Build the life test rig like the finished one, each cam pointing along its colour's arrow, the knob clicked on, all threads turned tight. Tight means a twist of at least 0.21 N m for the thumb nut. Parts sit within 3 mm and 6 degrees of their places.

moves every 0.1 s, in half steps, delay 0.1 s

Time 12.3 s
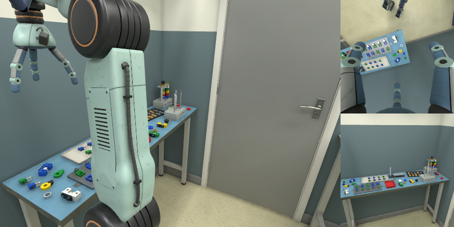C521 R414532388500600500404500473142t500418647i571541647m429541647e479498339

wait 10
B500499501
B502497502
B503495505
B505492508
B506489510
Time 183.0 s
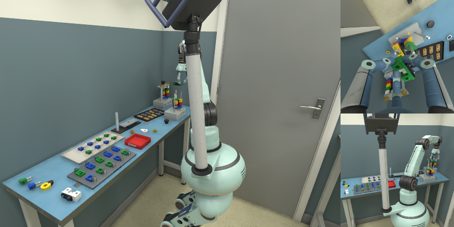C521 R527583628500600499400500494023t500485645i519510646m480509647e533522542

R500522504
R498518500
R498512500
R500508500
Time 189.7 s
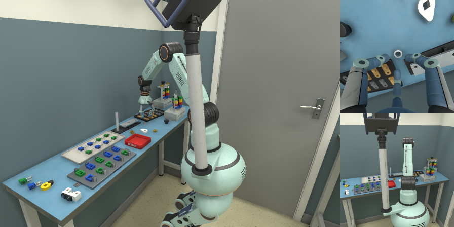C521 R461634579500600500400500494042t500471646i525515647m475515647e503521524

R500512500
R500506500
hold
hold
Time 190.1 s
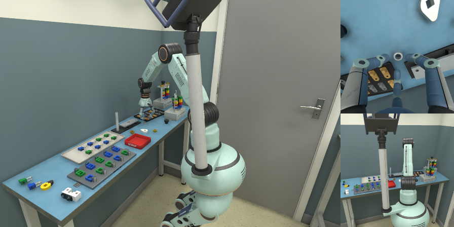C521 R461637579500600500400500494042t500471646i525515647m475515647e503521524

hold
R500504500
R498510500
R496520500
R496528500
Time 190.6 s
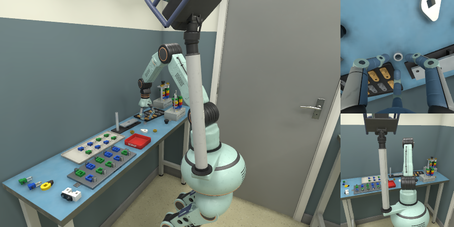C521 R461638579500600500400500493042t500471646i525515647m475515647e502522525

R498530498
R500528498t500506500i495497500m506497500
R500522500t500512500i490494500m511494500
R500516500t500512500i490494500m511493500
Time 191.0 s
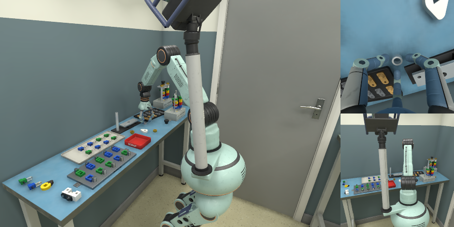C521 R460644579500600500400500493037t500474647i523514647m477514647e500525527

Rt500502499i496497498m504497498
Rt500506497i490494495m510494495
Rt500511494i484491491m516491491
Rt500514494i483491491m518491491
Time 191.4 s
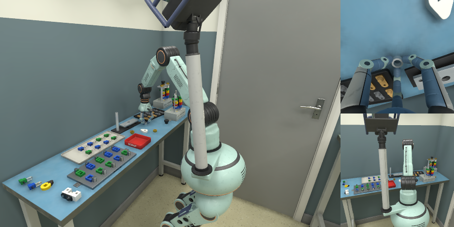C521 R460646579500600500400500493023t500480646i517510646m483509646e500525527

Ri484491491
Rt500513494i484490491m517491491
R500498500t500513494i483490491m518491490
R500488500
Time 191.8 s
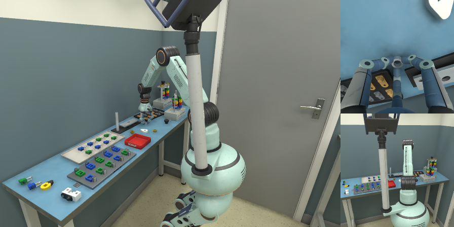C521 R460646579500600500400500493021t500482646i516510646m484509646e500525527

R502472502t500514493i483489490m519491489
R517450513i482489490m519490489
R534432524
R553416538
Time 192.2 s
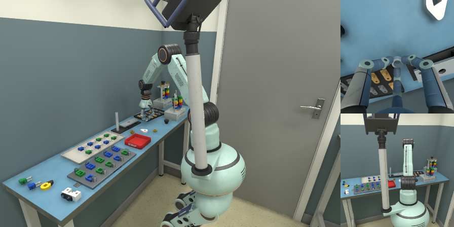C521 R464636581500600500400500493021t500482645i516509646m484509646e504521525

R570406551
R581404558
R583410558498502498500
R583410560
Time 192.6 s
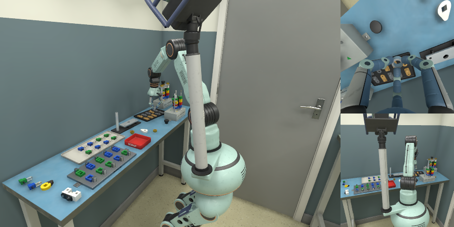C521 R480615593499600500400499494021t500482645i516509646m484509646e515514523

R583410560
R583412560
R585410562
R585416560
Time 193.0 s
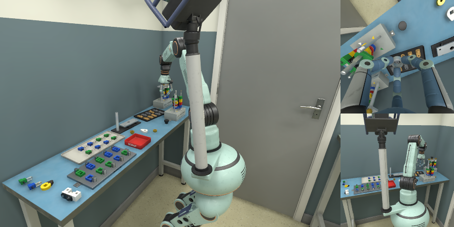C521 R498595606499600499400499494021t500482645i516509646m484509646e522513525

R583422558
R570436551
R557452542
R534488524
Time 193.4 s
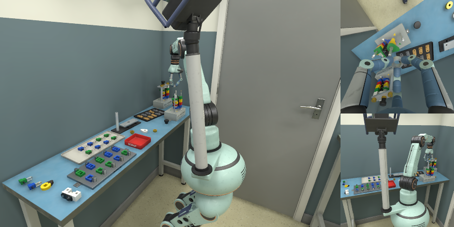C521 R514581617499600499400499494021t500482645i516509646m484509646e528515532

R515514511
R502524504
R500520502
R500512500i483488490m519491489
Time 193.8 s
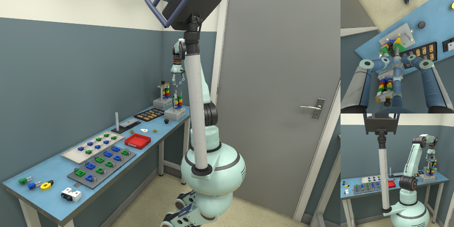C521 R516585618500600499400500494021t500482645i516509646m484509646e528516533

R500506500
hold
hold
hold
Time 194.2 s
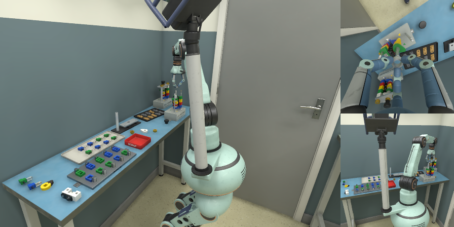C521 R516585618500600500400500494021t500482645i517509646m485509646e528516533

R500504500
R500508500
R498510500500500498500
R498510500498500498500
R498512500498500498500i482489490m518490490
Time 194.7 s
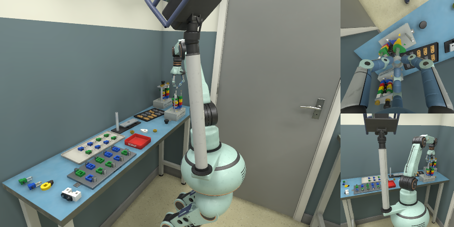C521 R516587618501600499400501494021t500482645i517509646m485509646e528517534

R500512500
R500512500
R500512500
R500512500
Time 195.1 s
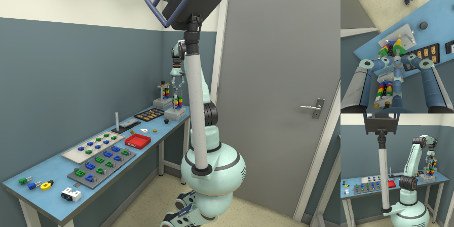C521 R516590618501600498400501494021t500482645i517509646m485509646e527517534

R500512500
R500512500
R500510500
R500510500
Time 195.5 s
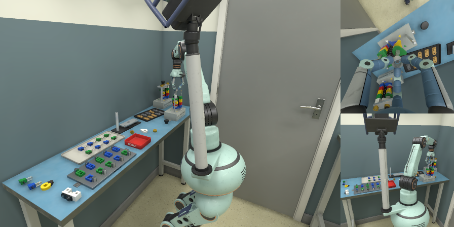C521 R516592618501600498400501494021t500482645i517509646m485509646e527517535

R500512500
R500512500
R500512498
R500510498
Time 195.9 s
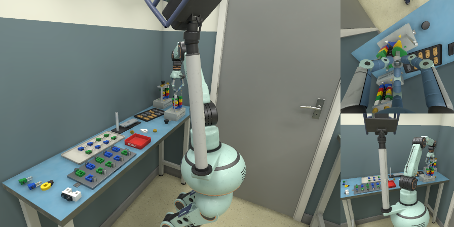C521 R516595618501600498400501494021t500482645i517509646m485509646e527518535

R498510500
R500512500
R500512500t500515493m517489491
R500510500
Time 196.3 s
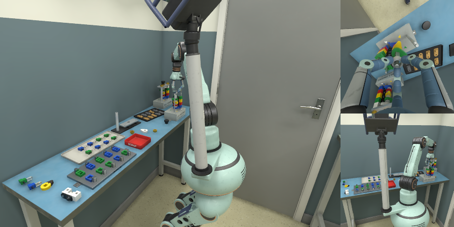C521 R516597618501600498400501494021t500482645i517509646m485509646e527518535

R500510500
R500512500
R500512500i482489490m518490490
R500510500
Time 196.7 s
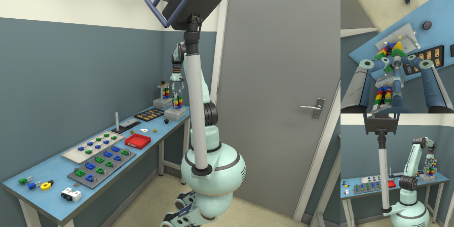C521 R516600618501600498400501494021t500482646i516509646m484508646e527518536

R500506500
hold
hold
R500504500
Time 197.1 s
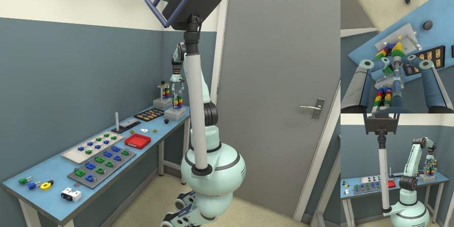C521 R516601618501600498400501494021t500482646i516509646m484508646e527519536

R500510500
R500518500
R500524500i483488490m519491489
R500522498
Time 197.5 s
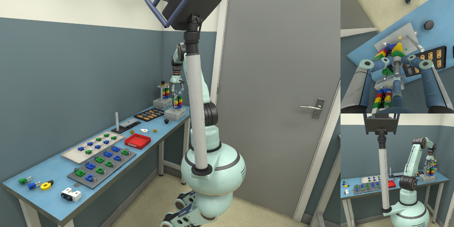C521 R516604618501600499400501494021t500482646i516509646m484508646e527519536

R500514500
R500506500
hold
hold
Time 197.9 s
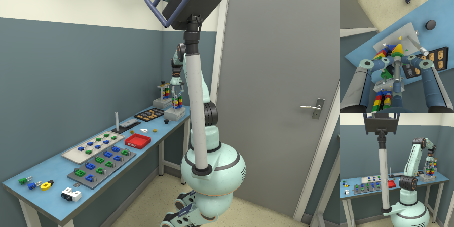C521 R516606618501600499400501494021t500482646i516509646m484509646e526520537

Rt500511495i487491493m514493493
Rt500504498i495497498m505497498
R500498498t500499500i501500500m499500500
R500496498t500497500i503502500m497502500
R500496500t500496500i503502500m497502500
R500492500
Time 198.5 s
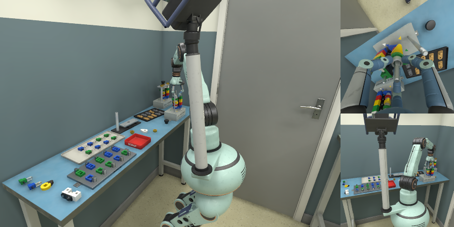C521 R515606618501600499400501494026t500479646i518510646m481510647e526519537

R500484500i502501500m498502500
R500470500t500495500i505503500m494504500
R500446502t500491501i508505500m492505500
R500426500
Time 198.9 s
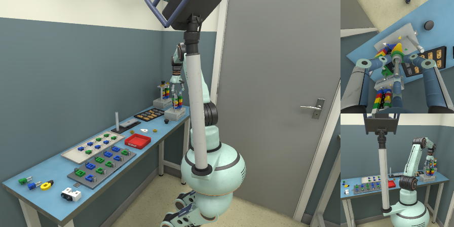C521 R515601618501600498400501494034t500475646i522512646m478513647e527518535

R495426492500502500500
R489438483500504500500
R471470462500508500500t500499500
R455502437500510500500
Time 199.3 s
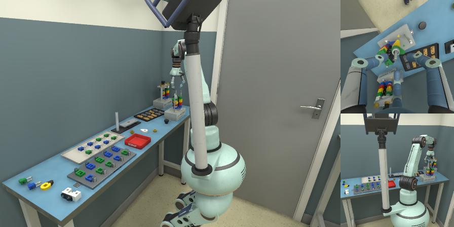C521 R514586616501600499400501496048t500468647i528516646m472516647e527514530

R439526414500512500500
R430536399500516500500
R426540393500516500500
R424540391500516500500
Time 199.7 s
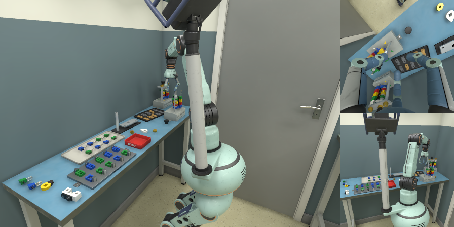C521 R500592596502600499400502507048t500468647i528516646m472516647e524507515

R426540395500516502500
R426540393498516502500
R426540393498516502500
R424540393500516502500
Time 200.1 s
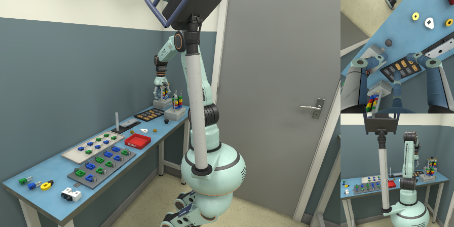C521 R484601573501600500402501519048t500468647i528516646m472516647e522504503

R426540395500516502500
R430542401498516502500
R444552422498514502500
R457570441498512502500
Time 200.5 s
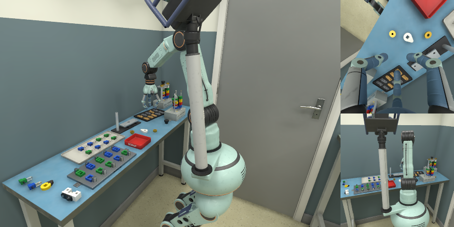C521 R469610552501600500405501531048t500468647i528516646m472516647e520503499

R478588468498512502500
R491600487500512502500
R498582498500510502500
R500556500500506502500
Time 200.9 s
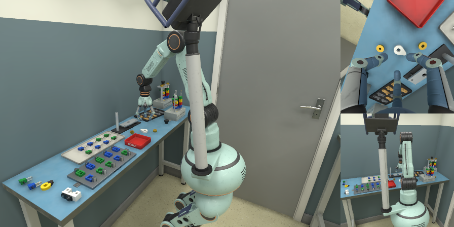C521 R465629545500600500408500539048t500468647i528516646m472516647e512508504

R502534500500504500500
R500522500
R498512500
R500506500
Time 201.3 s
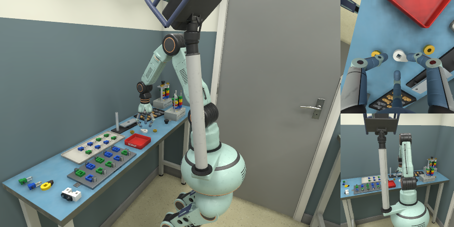C521 R465636546500600500409500541048t500468647i528516646m472516647e509510507

hold
hold
hold
R498504500
R498510502500498500500
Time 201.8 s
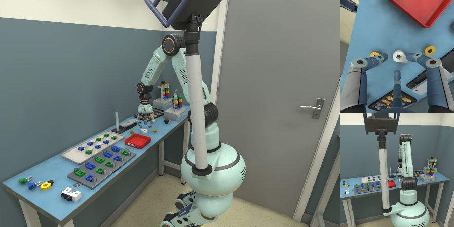C521 R465637546500600500409500541048t500468647i528516646m472516647e508510507

R496520502
R496528502
R496530500
R498528500t500506500i495497500m505497500
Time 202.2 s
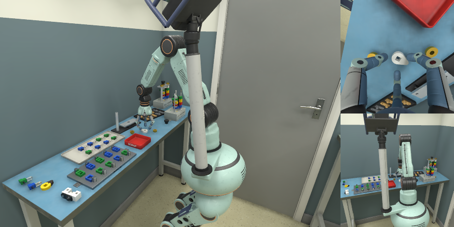C521 R464641546500600500409500540048t500468647i528516646m472516647e505513510

R498522500500498502500t500512500i490494500m511494500
R500514500t500512500
R502508500500500500500t500503499i497498499m504498499
Rt500507497i491495496m509495496
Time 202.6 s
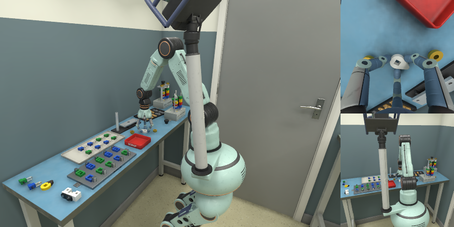C521 R464646546500600500408500540032t500477647i521512647m479512647e503514511

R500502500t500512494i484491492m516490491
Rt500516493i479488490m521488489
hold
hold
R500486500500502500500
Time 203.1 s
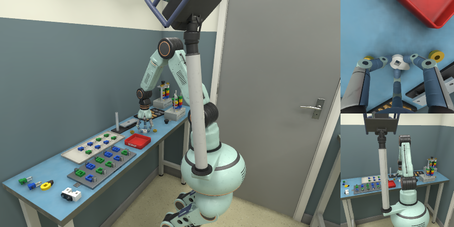C521 R464646546500600500408500540030t500478646i520512646m480511646e503514511

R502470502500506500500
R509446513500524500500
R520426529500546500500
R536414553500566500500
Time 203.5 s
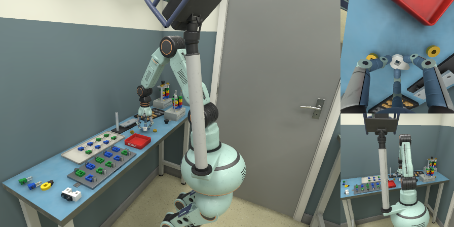C521 R465637548500600500414500551030t500478646i521512646m480511646e510510507

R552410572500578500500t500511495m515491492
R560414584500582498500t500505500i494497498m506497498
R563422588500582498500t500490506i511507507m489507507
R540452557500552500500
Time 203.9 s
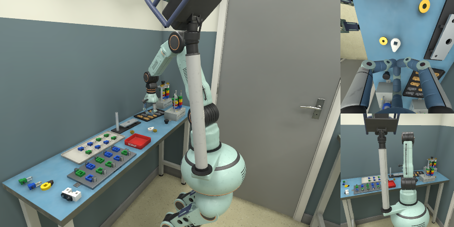C521 R477618564500600500456500590000t500491642i507503640m494503640e519506506

R513484519m489507506
R500500502500502498500
hold
hold
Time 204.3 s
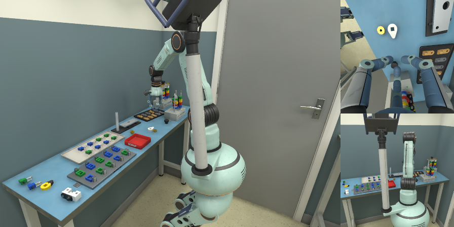C521 R480614568500600499471500596023t500481647i517509646m483510647e520506507

R495508490500510500500t500498500i502502500m498501500
R488518479500524500500t500487500i511507500m489506500
R479534461500544500500m489506500
R472550446500562500500
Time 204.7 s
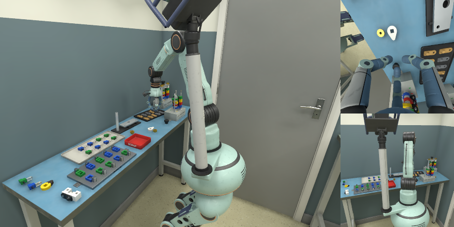C521 R479617566500600500483500599035t500474647i522513646m478512647e518506506

R469562440500572500500
R472566444500574500500
R482556467500560500500
R493546488500540500500
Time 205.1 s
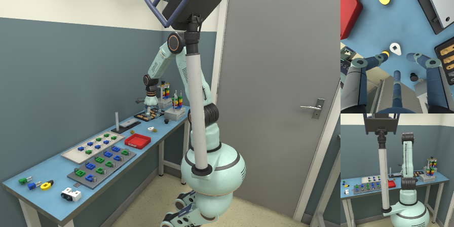C521 R473630554500600500533500594049t500468647i528516646m472516647e513508507

R500532498500520502500
R500520500500508502500
R500510500
R500506500
